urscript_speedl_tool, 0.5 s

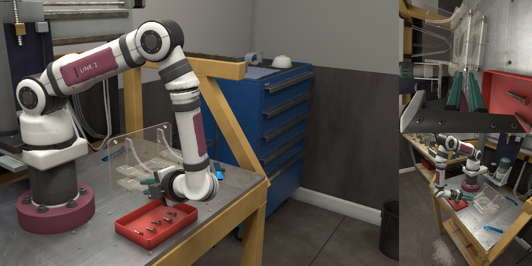R -125 438 855, -53 40 75, 30 91 -27, 14. Camera 483, 0 33 94, 100 -1 0

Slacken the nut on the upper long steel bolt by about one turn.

speedl(in_tool([0.009, 0.002, 0.003, 0.29, -0.05, 0.05]), a=5)
rq_move(212)
